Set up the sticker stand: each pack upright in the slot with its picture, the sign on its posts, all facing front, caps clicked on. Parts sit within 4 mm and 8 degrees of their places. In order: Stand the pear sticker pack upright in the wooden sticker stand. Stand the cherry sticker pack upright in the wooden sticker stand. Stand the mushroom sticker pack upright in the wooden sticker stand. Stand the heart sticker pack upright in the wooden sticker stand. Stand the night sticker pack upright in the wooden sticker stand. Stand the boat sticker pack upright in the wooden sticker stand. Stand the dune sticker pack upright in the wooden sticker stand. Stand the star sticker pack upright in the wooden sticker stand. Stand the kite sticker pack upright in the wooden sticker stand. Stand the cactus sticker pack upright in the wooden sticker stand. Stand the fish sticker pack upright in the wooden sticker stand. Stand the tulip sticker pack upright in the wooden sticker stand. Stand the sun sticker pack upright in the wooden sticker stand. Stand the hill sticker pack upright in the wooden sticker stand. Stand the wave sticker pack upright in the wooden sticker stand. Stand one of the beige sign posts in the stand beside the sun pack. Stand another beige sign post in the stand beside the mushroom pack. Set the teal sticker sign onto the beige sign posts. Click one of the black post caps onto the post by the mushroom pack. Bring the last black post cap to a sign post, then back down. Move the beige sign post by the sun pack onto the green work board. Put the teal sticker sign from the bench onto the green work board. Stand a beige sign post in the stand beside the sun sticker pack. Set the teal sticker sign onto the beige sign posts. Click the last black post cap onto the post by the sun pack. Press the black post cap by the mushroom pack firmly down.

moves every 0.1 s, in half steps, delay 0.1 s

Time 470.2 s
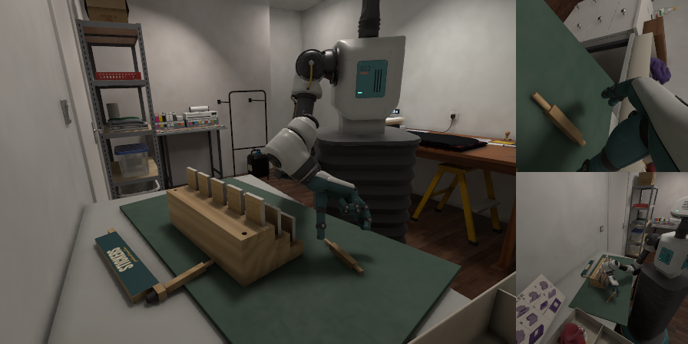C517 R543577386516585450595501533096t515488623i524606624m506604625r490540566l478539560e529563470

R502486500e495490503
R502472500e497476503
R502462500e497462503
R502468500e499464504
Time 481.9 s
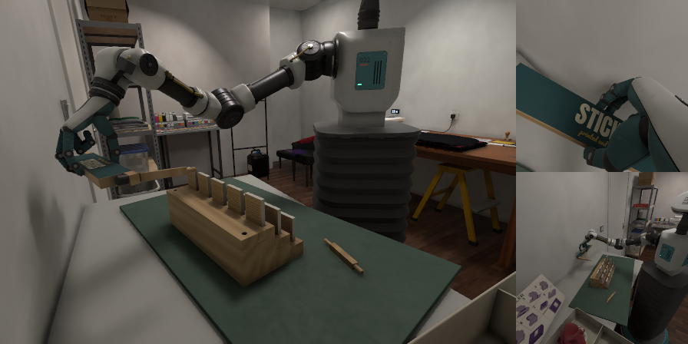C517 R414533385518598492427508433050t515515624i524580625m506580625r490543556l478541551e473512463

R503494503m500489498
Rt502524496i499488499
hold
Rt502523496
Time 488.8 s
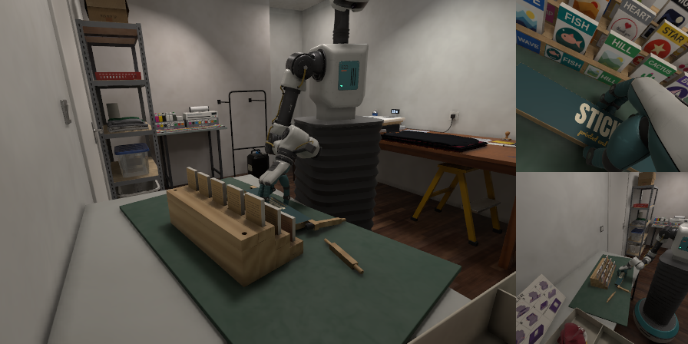C517 R510587446509599488414502450050t516515624i524580626m506580625r490543556l478541551e519558543

R502502499
R502508499500500502500t500524495
R502514500
R502512500
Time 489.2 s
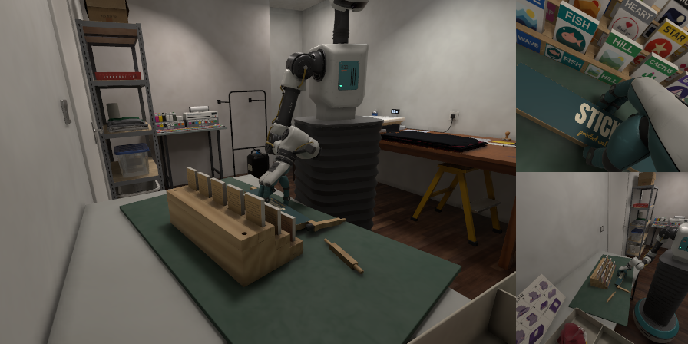C517 R510589446509599488414502450050t515515624i524580626m506580625r490543556l478541551e520558543

R502508500
R502504500
hold
hold
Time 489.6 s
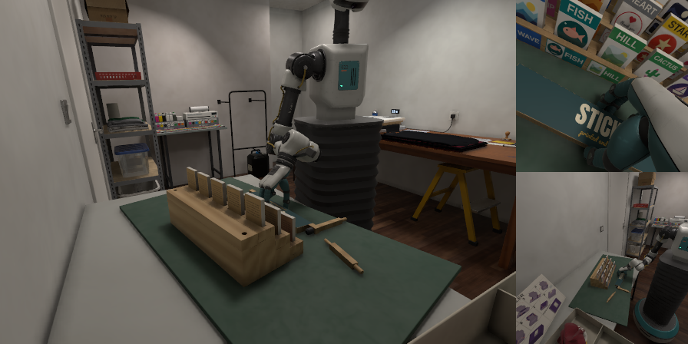C517 R510591446509599488414502450050t514515624i524580626m506580625r490543556l478541551e520558544

hold
R502498500498500500500t501512498i499493499m500494499
Rt499500500i500499500m500499500
R502498500496500499500t500498500i500502500m500502500
Rt500496500i500504500m500504500
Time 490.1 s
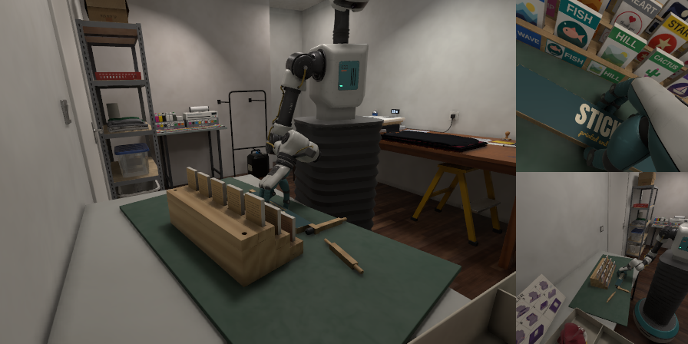C517 R510591446509599487414501450053t514513624i524581626m506581625r490543556l478541551e520558545

R502490500t501489500i500510500m500510500r500499502l500499502
R504480499t501489500i500510500m500509500r501497503l501497503
R505468495t501493500i500505500m500505500r500498506l501498505
R509460488r500499504
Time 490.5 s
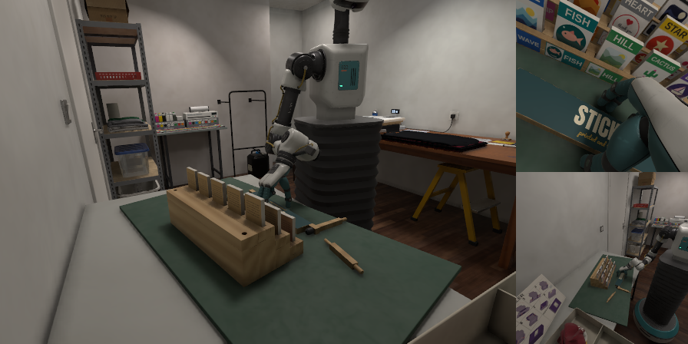C517 R510588446509599486414501450073t515503624i524591626m506591625r490540559l479539554e519558544

R514462477t500501500
R519470468502500500500t500501500r500500502l500500502
R518482470r500500502
R514490477503500503500r500500502l500500502
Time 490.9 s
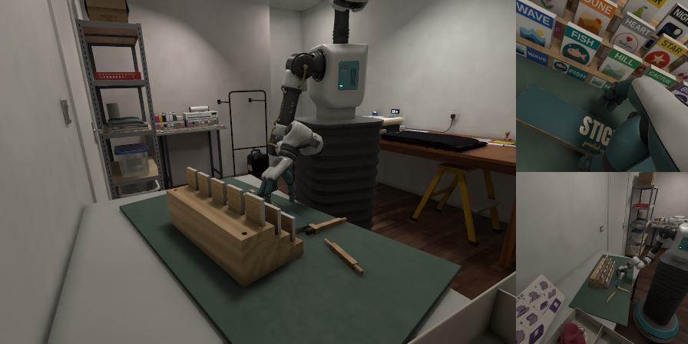C517 R513582441509599487414501450072t515504624i524590626m506591625r490540563l478539557e523559537

R509498490r500500502
Rr500500502l501500502
R502498500r500500502
hold
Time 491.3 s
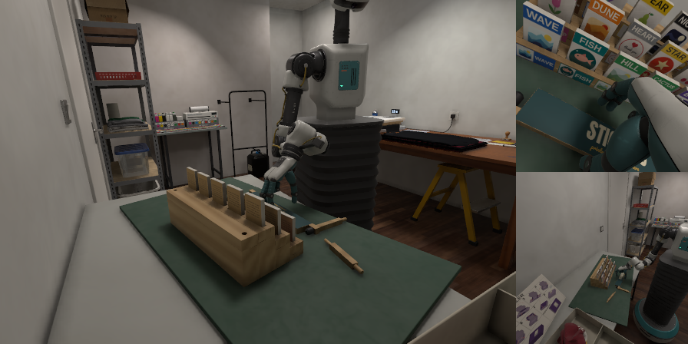C517 R514582440508599488414501450072t515504624i524590626m506591625r490540565l479539559e525559535

hold
Rm500499500
Rt500496500i498504500m499487497
Rt500491500i495510500m498465482
Rt500487499i493513498m499459463
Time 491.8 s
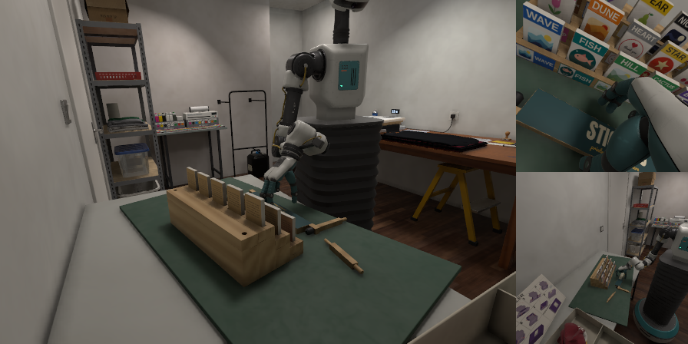C517 R514582440508599488414501450070t515499624i522595626m505574620r490540566l479539560e525559535

Rt500488499i494510498m501469459
Rm501487472
hold
Rm501499494
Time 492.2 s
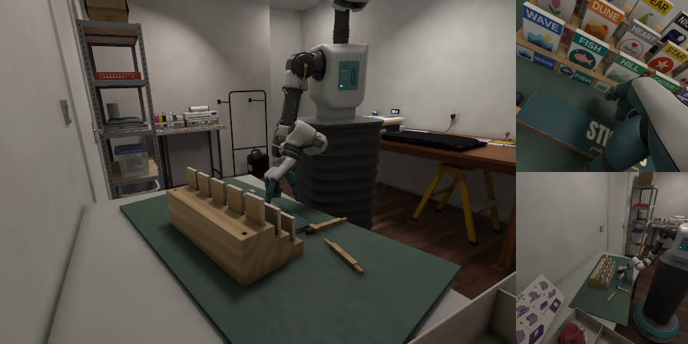C517 R514582440508599488414501450072t515488623i516606624m506543579r490540566l479539560e525559535

Rm501500495
R505496495500502500500t500517502i499489502
R510496486499502498500
R521492466497504497500t500515501i500487501
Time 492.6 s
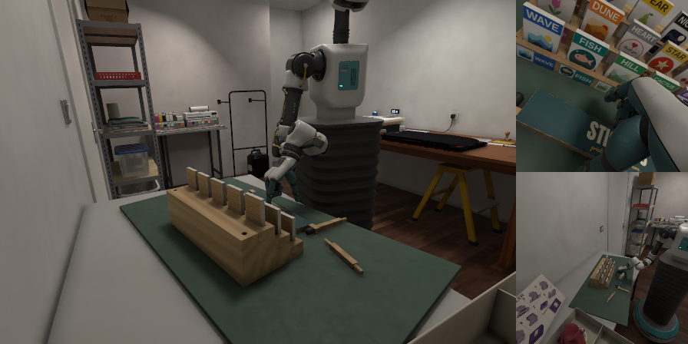C517 R514582439509599487413501451055t515500625i515596626m507543574r490540566l479539560e526559534

R531488442495506497500t500510500i500490500
R544484416495510497500t500511500i500490500
R555482399491512494500t500512500i500490500
R564484388489512495500t500510500i500490500
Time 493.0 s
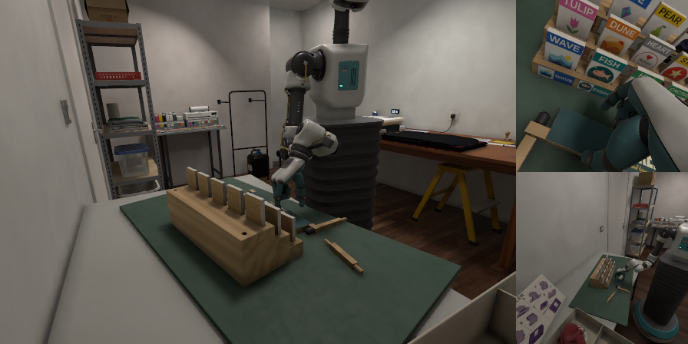C517 R522580424511598483410502456035t515514625i515584626m507543574r490540566l479539560e538558520

R568486387485510496500t500509500i500490500
R568488387485510496500t500509500i500488500
R568488387483512496500t501508498i501489498m500500499r500500499l500500499
R560494396485510496500t500503499i500494499m499500500r500500501l500501500
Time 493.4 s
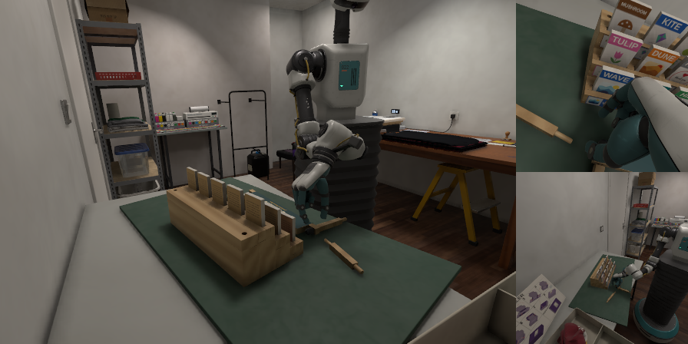C517 R535578402512596473407501462017t515525625i515569625m507543574r490540566l479539560e551551503

R552502412486508497500t501510497i501488497m500500499r500500499l500500499
R538510433488506497500t502521493i503478493m500500497r500500497l500500498
R525518461t500502500i500498500m500501500r500500499l500499500
R513522481494502500500t499491503i498511503m500500502r500500501l500500501
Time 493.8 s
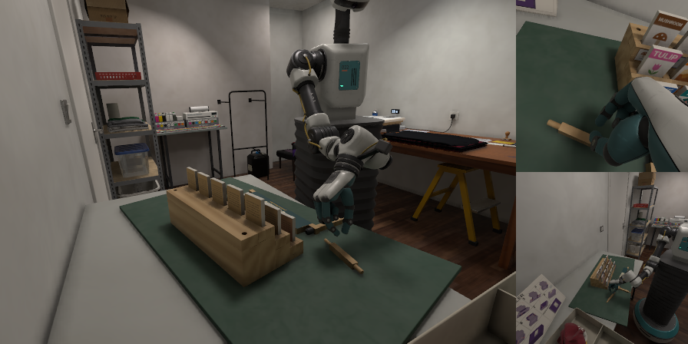C517 R543580387513593466406500466000t517539620i517553621m506543572r490540564l478539558e557544492

R505518495m500500502
R502510500m500500501
hold
hold
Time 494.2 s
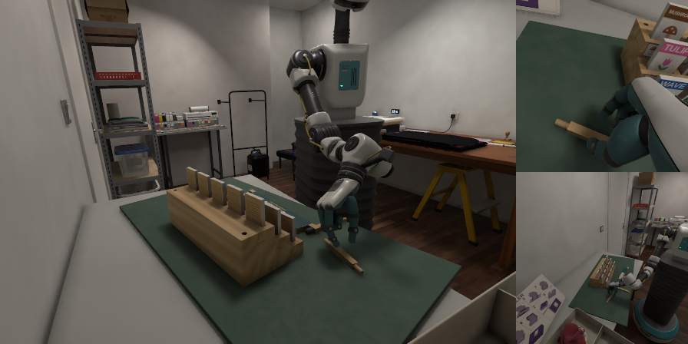C517 R543583386512593465406500466015t515526625i515568625m506544574r490540566l478539560e557544492

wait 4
R501496504
R500496506
hold
hold
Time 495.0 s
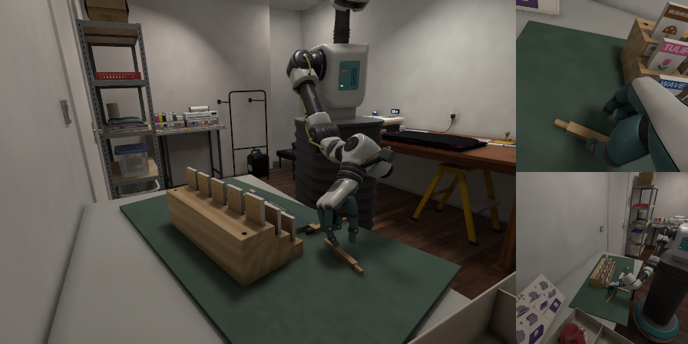C517 R543583386512593464406500466015t515526625i515568625m506544574r490540566l478539560e557544493

hold
R502504500
R502512500
R501522502500502500500
